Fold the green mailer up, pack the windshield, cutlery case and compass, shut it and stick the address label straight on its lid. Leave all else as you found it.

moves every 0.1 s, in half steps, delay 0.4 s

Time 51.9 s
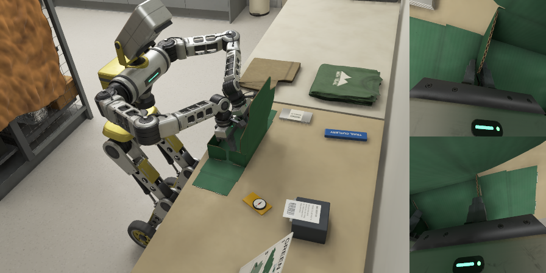C539 R508755532519598490453500412000e437695499 L532771585539590480457499410013e516703666

hold
L499520504
hold
hold
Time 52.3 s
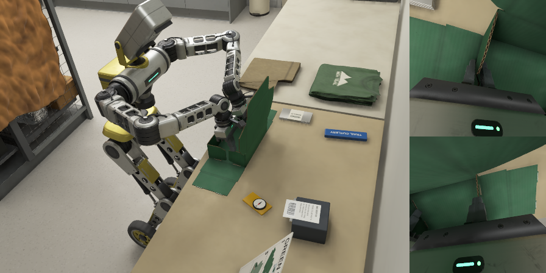C539 R508755532519598490453500412000e437695499 L533771586539590480457499410002e516703666

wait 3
R496500492500500503500
R487480483502500504500
R472470464504500505500
R450480439504500508500
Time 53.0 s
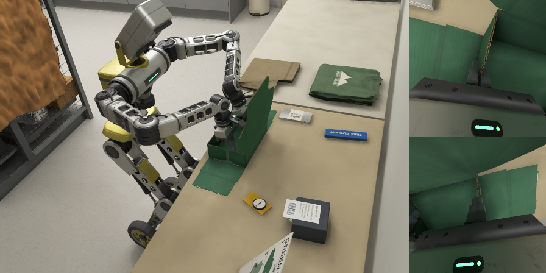C539 R508755532519598490453500412000e437695499 L533771586539590480456499410002e516703666

R441496422505500511500
R438502415506500512500
R438506415505500511500
R437512417505500511500
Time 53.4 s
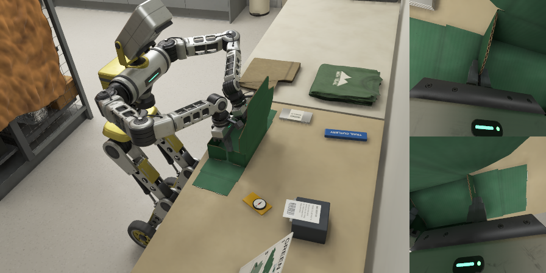C539 R502751525515599492453500412000e430694494 L533771586539590480456499410002e516703666

R443526422506500509500
R450548429506500509500
R462562447505500511500e470520490
R481562471503500510500e494514498
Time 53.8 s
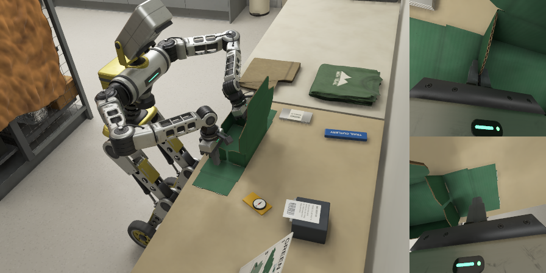C539 R489751509508600495453500412000e419695488 L533771586539590480456499410002e516703666

R495546489
R501522498
hold
hold
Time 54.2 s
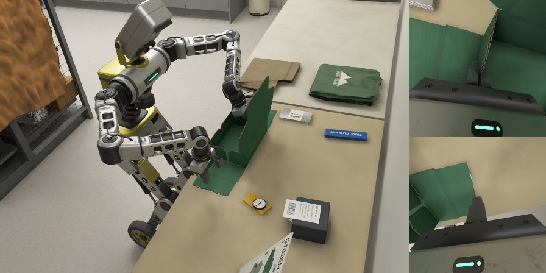C539 R479763495500600500453500411000e408700484 L533771586539590480456499410002e516703666

R502520497
R505540494500498500500
R504542495
R503530500
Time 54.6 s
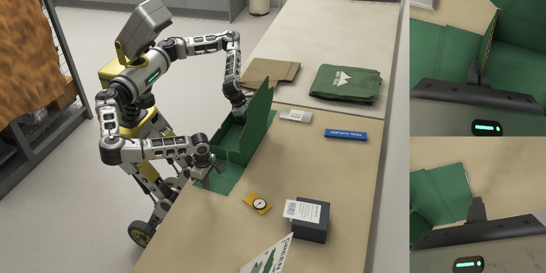C539 R479766495500600500453500412000e409701484 L533771586539590480456499410002e516703666

R504516505
R506506512
R508502516
R508502513
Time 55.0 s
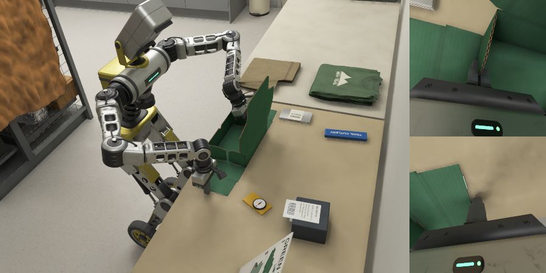C539 R480773494500600500454500411000e410703485 L533771586539590480456499410002e516703666

R507496508
R507490508
R506478509
R506470512
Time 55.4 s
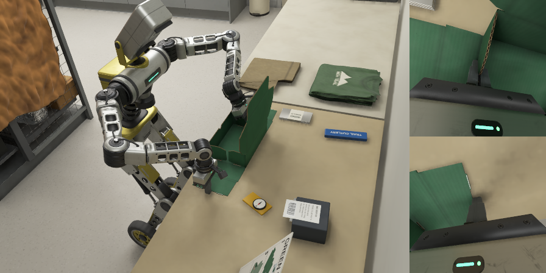C539 R480773496500600499454499411000e411704485 L533771586539590480456499410002e516703666

R508460516
R510450520
R516442526
R518436533
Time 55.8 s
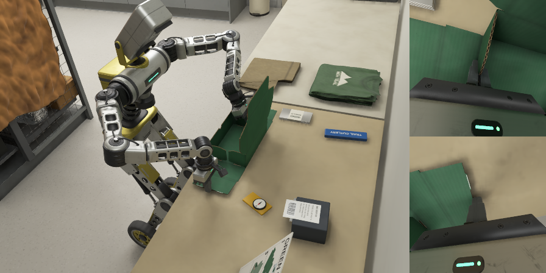C539 R481770496499600499454499411000e411703485 L533771586539590480456499410002e516703666

R522432541
R526430549
R531434560e537468517
R534440565e545464523
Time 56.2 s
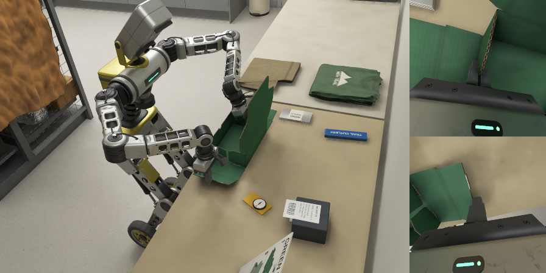C539 R483758500500600499454499411000e413698486 L533771586539590480456499410002e516703666

R540452571
R542464578
R544476582
R538488570503500500500
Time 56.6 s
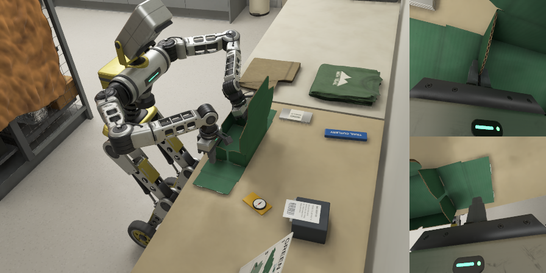C539 R489743512500600500454500411000e421691489 L533771586539590480456499410002e516703666

R508494513511500495500
R477498451520500490500
R460504419528500486500 L499520504
R458512418529500484500
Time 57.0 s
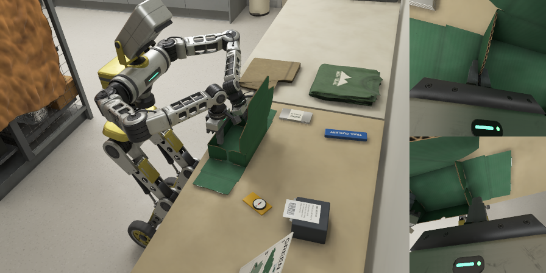C539 R498737529500600500454500411000e433688497 L533771586539590480456499410002e516703666

R461526422531500485500
R462538423532500484500e414538472
R466552428532500484500e420536481
R470562439532500484500
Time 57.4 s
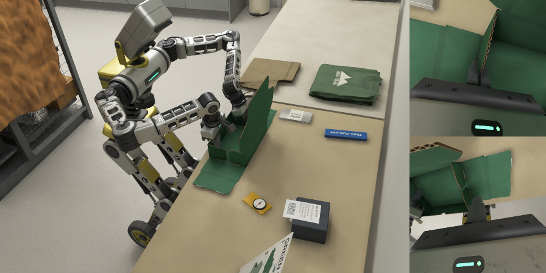C539 R491738516509598518455520413000e417694487 L533771586539590480456499410002e516703666

R479574455532500484500
R485574469531500485500
R492550484520500490500
R499518494
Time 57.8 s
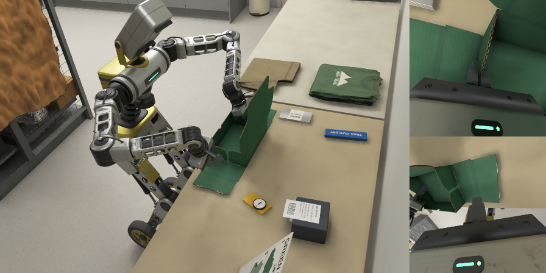C539 R484747502520590538459543420000e403700483 L533771586539590480456499410002e516703666

hold
hold
R500504497487500508500
R499510492475500514500
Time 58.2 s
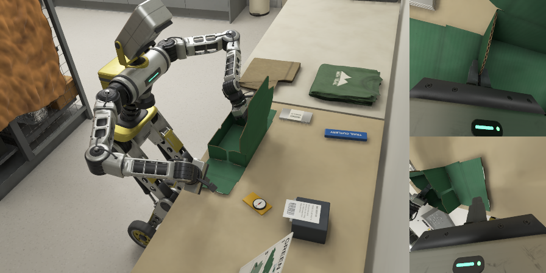C539 R481759496528580554464561429000e396709483 L533771586539590480456499410002e516703666

R498516489463500520500
R498522489455500524500
R500524493452500525500
R501524496452500525500
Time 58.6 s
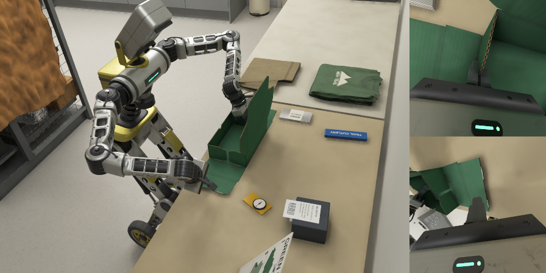C539 R481760496524585546461552424000e397707483 L533771586539590480456499410002e516703666

R501520498460500521500
R503514500469500515500e535486506
R501508498484500508500
hold
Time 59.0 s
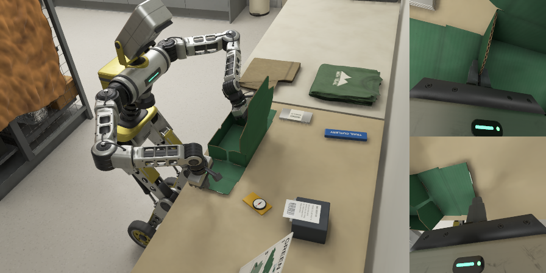C539 R480764494509598518455521413000e402705483 L533771586539590480456499410002e516703666

hold
R502502501
hold
hold
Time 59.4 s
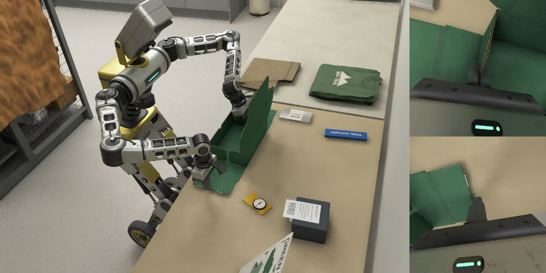C539 R480766494500600500454500411000e409702484 L533771586539590480456499410002e516703666

hold
R502504501
hold
R500502500
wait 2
R502518501
R502536501
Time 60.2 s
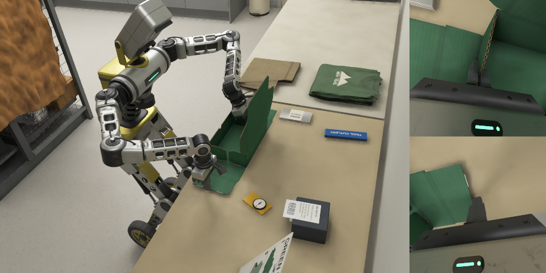C539 R480766494500600500454500411000e409702485 L533771586539590480456499410002e516703666

R500540500
R502528501
R505516506
R509506511
R509504514
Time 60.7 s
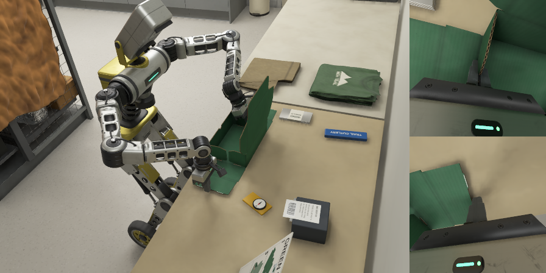C539 R480770494500600500454500411000e410704485 L533771586539590480456499410002e516703666

R508502516
R506498512
R506490509
R507480510
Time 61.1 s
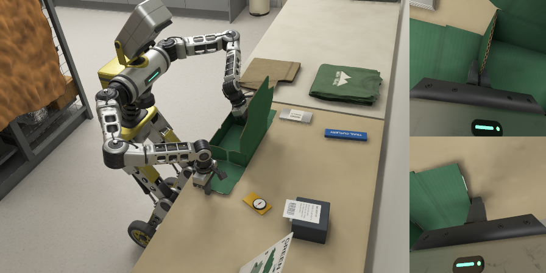C539 R481773495500600500454500411000e411705485 L533771586539590480456499410002e516703666

R506470512
R507460515
R509452519
R512442524502498501500
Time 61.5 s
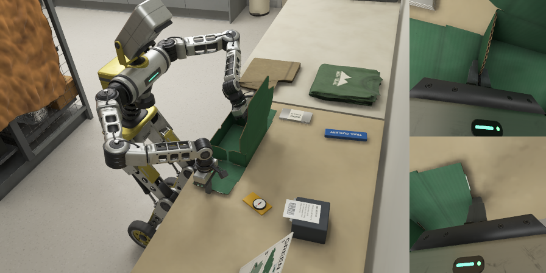C539 R481772496500600499454499411000e411705485 L533771586539590480456499410002e516703666

R518436530
R521432540
R525430548e532462514
R530434557e537466517
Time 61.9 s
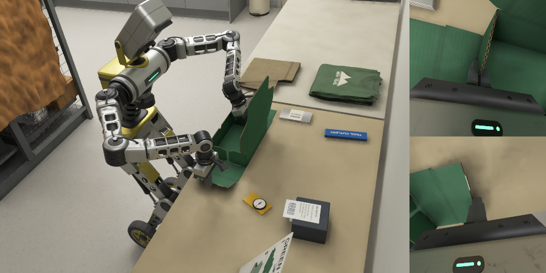C539 R482765498500600499454499411000e412702485 L533771586539590480456499410002e516703666

R536442566e550472524
R539452575e552474528
R543462581
R544478582
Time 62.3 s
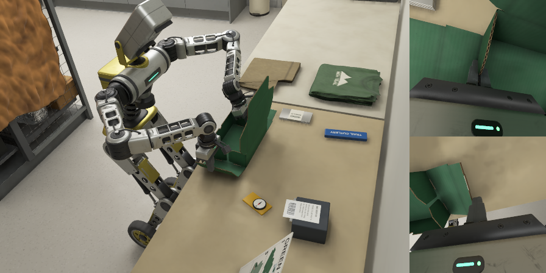C539 R486750506500600500455500411000e417696487 L533771586539590480456499410002e516703666

R540490571501500498500
R509496514511500495500
R477498451520500490500
R460506419528500486500
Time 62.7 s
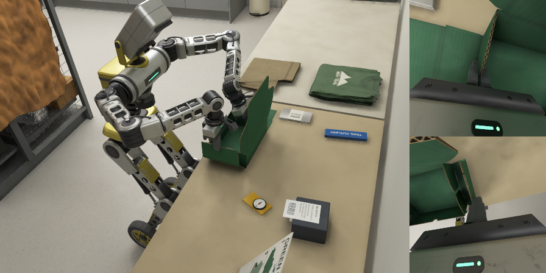C539 R494739521500600500455500411000e428690493 L533771586539590480456499410002e516703666

R458512418531500485500
R462524420531500485500
R463538421532500484500
R466552428532500484500
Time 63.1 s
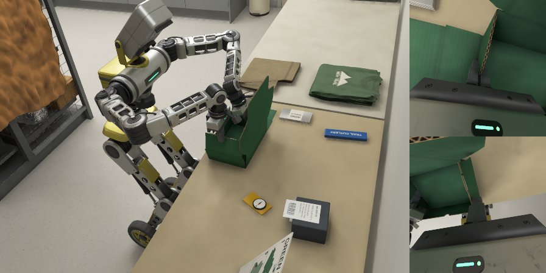C539 R494737522505599509455510411000e423693490 L533771586539590480456499410002e516703666

R470562439532500484500
R479574455532500484500
R485576469531500485500
R492550484520500490500e486518499
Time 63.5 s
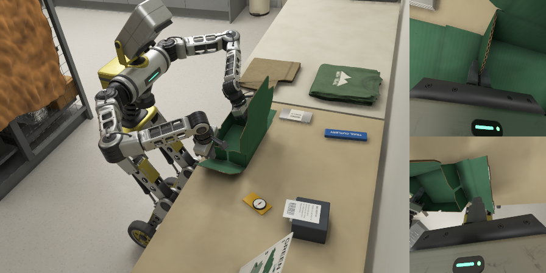C539 R487742508515594530457533416000e408700484 L533771586539590480456499410002e516703666

R499518494e496500499
Re500498500
hold
hold
